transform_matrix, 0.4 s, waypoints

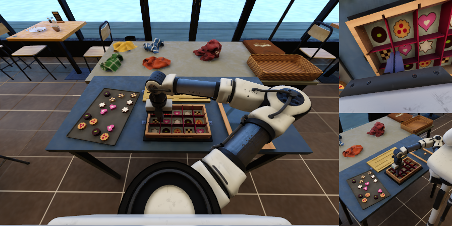R 598 44 16, 0 0 -100, -1 -100 0, 2. Base. Head 0 52. Camera 245 0 511, 62 0 -78, 0 -100 0
matrix: 1.000 -0.014 0.002 0.598 -0.014 -1.000 -0.005 0.044 0.002 0.005 -1.000 0.016; gripper: 0.002
base: 0.000 0.000 0.000
head: 0.000 0.900

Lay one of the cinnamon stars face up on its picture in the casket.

matrix: 1.000 -0.014 -0.006 0.597 -0.014 -1.000 -0.004 0.044 -0.006 0.004 -1.000 0.012; gripper: 0.015
